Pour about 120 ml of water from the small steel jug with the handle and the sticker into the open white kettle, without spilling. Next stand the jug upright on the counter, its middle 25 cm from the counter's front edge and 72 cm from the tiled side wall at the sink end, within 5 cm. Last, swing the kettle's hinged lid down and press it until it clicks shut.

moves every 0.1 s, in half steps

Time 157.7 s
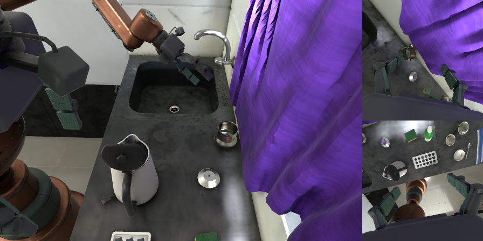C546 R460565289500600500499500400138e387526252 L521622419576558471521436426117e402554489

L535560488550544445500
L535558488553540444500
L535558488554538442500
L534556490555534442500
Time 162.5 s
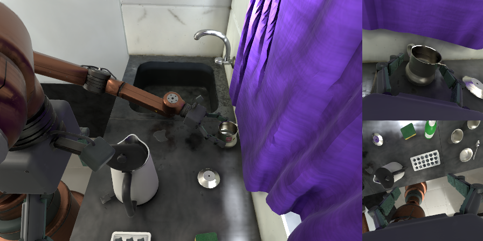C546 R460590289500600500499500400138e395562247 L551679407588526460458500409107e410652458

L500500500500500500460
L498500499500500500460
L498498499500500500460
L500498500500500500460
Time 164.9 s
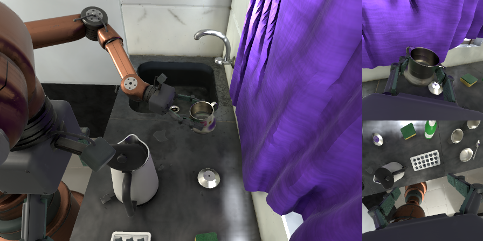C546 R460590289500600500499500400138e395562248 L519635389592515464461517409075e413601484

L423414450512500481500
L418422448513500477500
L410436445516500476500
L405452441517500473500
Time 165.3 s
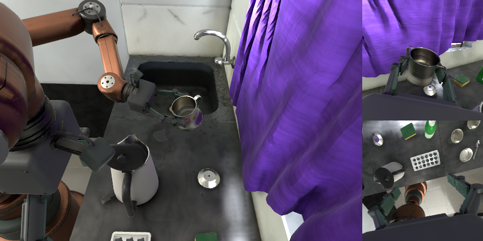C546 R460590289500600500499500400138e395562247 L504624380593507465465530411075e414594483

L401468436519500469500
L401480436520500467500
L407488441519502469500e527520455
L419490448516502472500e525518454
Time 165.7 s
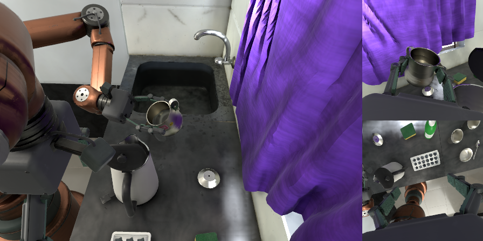C546 R460590289500600500499500400138e395562247 L487621370594494465472546416075e418596477

L440492461511502478500
L457492472508500486500
L476496484506500491500
L488496491
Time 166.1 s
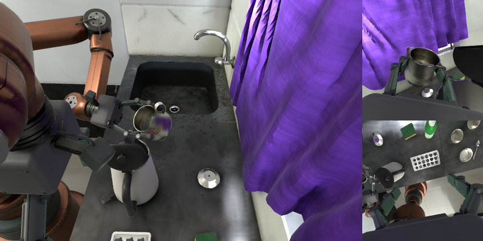C546 R460590289500600500499500400138e395562247 L480621365593488465476552418075e421599471

hold
hold
hold
hold
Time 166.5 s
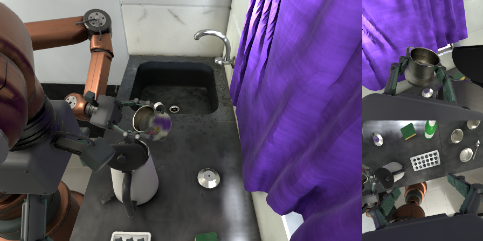C546 R460590289500600500499500400138e395562247 L480620365593487465476553418075e421599471

hold
L500496500
hold
hold
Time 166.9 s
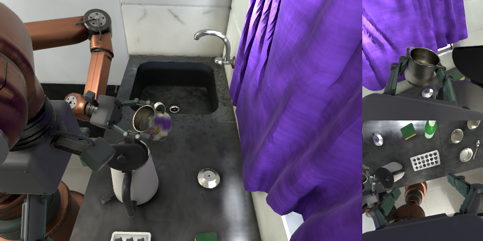C546 R460590289500600500499500400138e395562247 L480620365593487465476553418075e421599471

L496494499504500495500
L494490498511500489500
L493486497514500482500
L494484498515500478500
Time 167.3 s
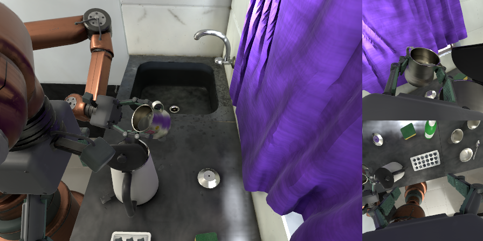C546 R460590289500600500499500400138e395562247 L479619365592483464480559422075e421598470

L494482498517500474500
L494482498517500474500
L493484497517500474500
L493484495517500474500
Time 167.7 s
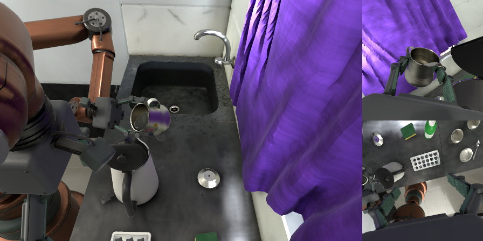C546 R460590289500600500499500400138e395562247 L478616364588473461490569428075e421597469

L491486494517500474500
L491488494517500474500e504488489
L491492496516500476500
L493496497514500480500
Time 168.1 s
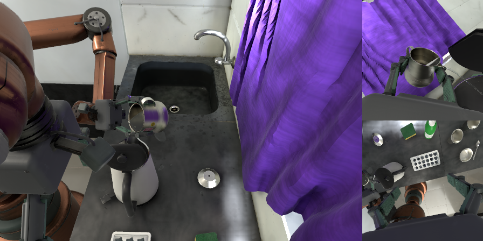C546 R460590289500600500499500400138e395562247 L477614363583464458501577436075e422596467

L496498499510500487500
L498498499506500491500
hold
L498498499501500496500
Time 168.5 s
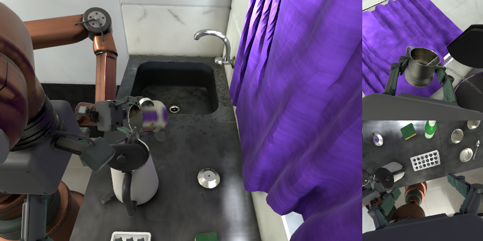C546 R460590289500600500499500400138e395562247 L477614363581461457505579439075e422595467

hold
L498498499501500496500
L498498499
L498498499501500496500
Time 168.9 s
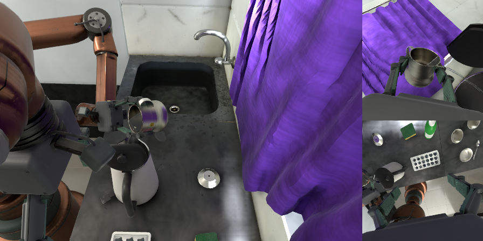C546 R460590289500600500499500400138e395562247 L477614363581460456507579439075e423596467

hold
L498500499
L498500499501500496500
hold
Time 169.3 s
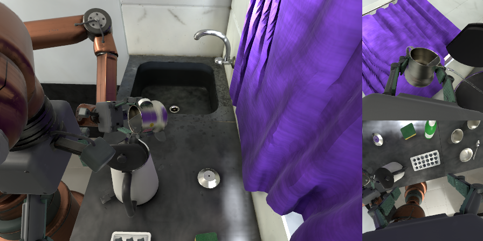C546 R460590289500600500499500400138e395562247 L476615363580459456508580440075e423596466

L498498499503500497500
hold
L497498501501500496500
hold
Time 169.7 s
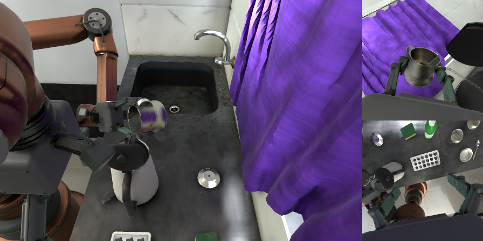C546 R460590289500600500499500400138e395562247 L476614363579458455509580441075e423596466

L498500499501500496500
hold
L498500499503500497500
hold
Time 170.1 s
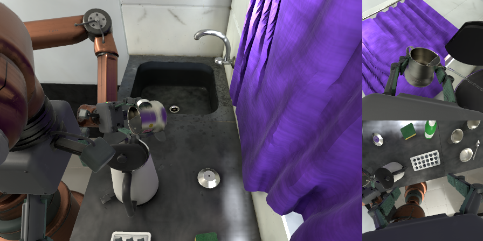C546 R460590289500600500499500400138e395562247 L476615363579458455510581442075e423596466

L498498499501500496500
L498498499
L498498499501500496500
hold
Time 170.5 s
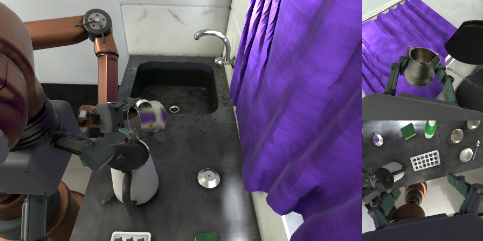C546 R460590289500600500499500400138e395562247 L476615362578457455512581443075e423596466

L498498499503500497500
hold
L498498499501500496500
L498496499
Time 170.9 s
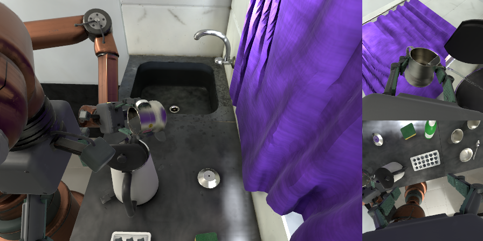C546 R460590289500600500499500400138e395562247 L476615362577456454513582444075e423596466

L498496499501500496500
hold
L498496499501500496500
L497496501501500496500
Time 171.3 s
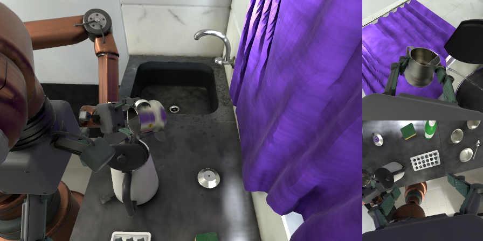C546 R460590289500600500499500400138e395562247 L476614362576455454514582444075e423596465

hold
L498498499503500497500
L498498499
L498496499501500496500
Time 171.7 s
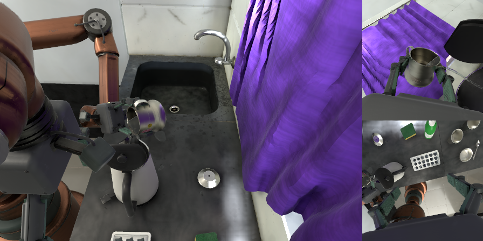C546 R460590289500600500499500400138e395562247 L475614362576455453515582445075e423596465

L498496499501500496500
hold
L498498499503500497500
hold
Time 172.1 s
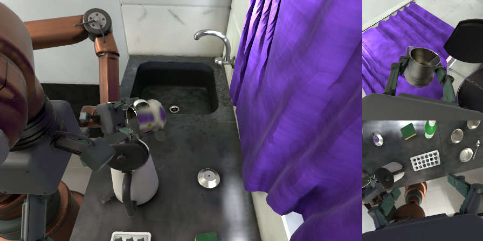C546 R460590289500600500499500400138e395562247 L475614362575454453517583446075e423596465

L498496499501500496500
L498496499501500496500
hold
L498498499501500496500
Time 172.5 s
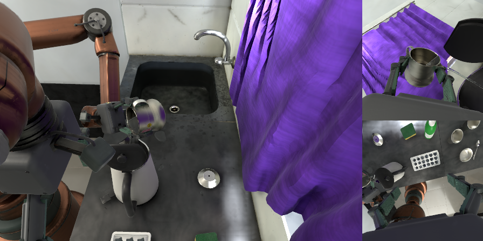C546 R460590289500600500499500400138e395562247 L475614362574453452518583447075e423595465

L496498500e502492494
L496498500501500496500e501492496
L498496499
L498494499503500497500
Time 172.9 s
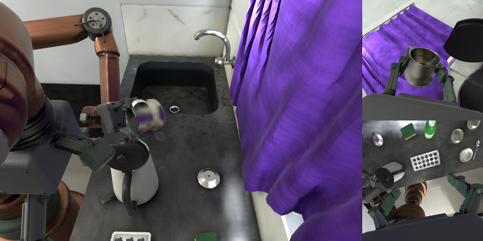C546 R460590289500600500499500400138e395562247 L475614362573452452520583448075e423595464

hold
hold
hold
hold
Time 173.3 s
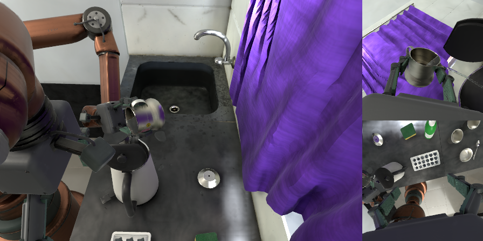C546 R460590289500600500499500400138e395562247 L475613362573452451520583449075e423594465

hold
hold
hold
L500498500501500498500
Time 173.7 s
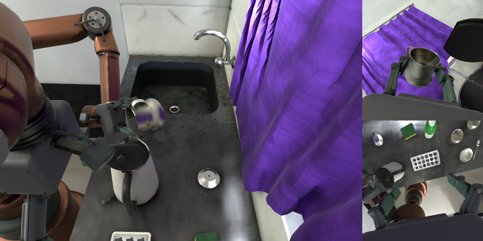C546 R460590289500600500499500400138e395562247 L475613362573452451520583449075e423594465

L498498499
L498498499501500496500
hold
L498498499501500496500
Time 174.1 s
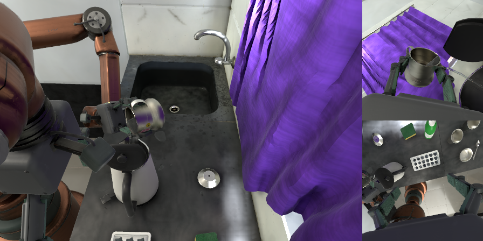C546 R460590289500600500499500400138e395562247 L475613362572451451522583449075e423594464

L498496499501500496500
L498496499501500496500
L498496499501500496500
L498498499503500497500
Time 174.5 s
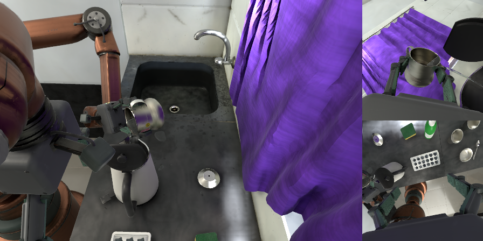C546 R460590289500600500499500400138e395562247 L474613361571451450523583450075e423594464

L498498499503500497500
L497496501501500496500
L497496501501500496500
L498498499501500496500
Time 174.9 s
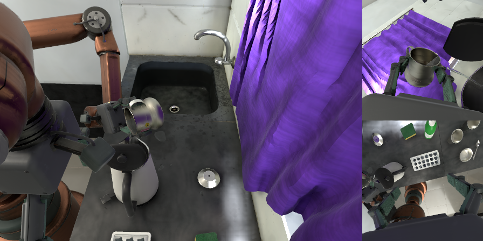C546 R460590289500600500499500400138e395562247 L474613361570450450525584451075e423594464

L498498499503500497500
L496498499501500496500
L496498499501500496500
L498498499501500496500
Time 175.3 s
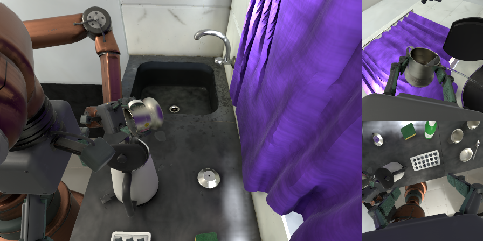C546 R460590289500600500499500400138e395562247 L474613361569449449526584452075e423594464

L498498499503500497500
L498496499503500497500
L498496499501500496500
L498498499
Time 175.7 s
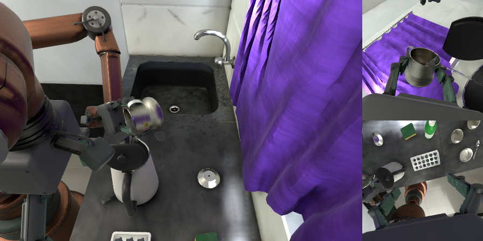C546 R460590289500600500499500400138e395562247 L474612361568449448528584454075e423593464

L498500499501500498500
hold
hold
hold
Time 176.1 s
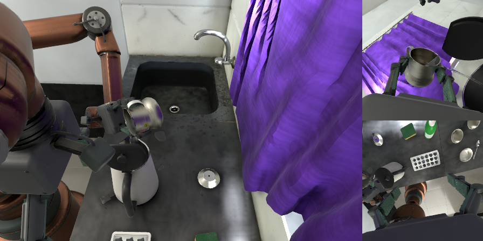C546 R460590289500600500499500400138e395562247 L473613361568448448528584454075e423593464

hold
hold
hold
hold
